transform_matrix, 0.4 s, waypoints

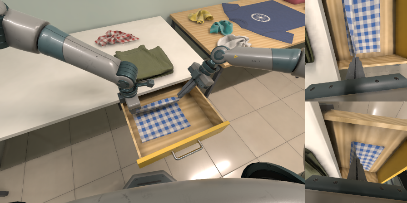R 541 -219 796, -9 54 -83, -97 -22 -4, 2. L 480 34 793, 8 2 -100, -97 -25 -8, 2. Base. Head -8 55. Camera 127 -12 1368, 56 -8 -82, -14 -99 0
right matrix: 0.206 -0.975 -0.085 0.541 -0.810 -0.219 0.545 -0.219 -0.550 -0.043 -0.834 0.796; gripper: 0.002
left matrix: 0.248 -0.966 0.079 0.480 -0.969 -0.247 0.020 0.034 0.000 -0.082 -0.997 0.793; gripper: 0.002
base: 0.000 0.000 0.000
head: -0.141 0.960

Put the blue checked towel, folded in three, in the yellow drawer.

right matrix: 0.214 -0.977 0.024 0.480 -0.846 -0.173 0.505 -0.235 -0.488 -0.129 -0.863 0.750
left matrix: 0.248 -0.941 0.230 0.419 -0.969 -0.240 0.064 0.019 -0.005 -0.239 -0.971 0.747; gripper: 0.004
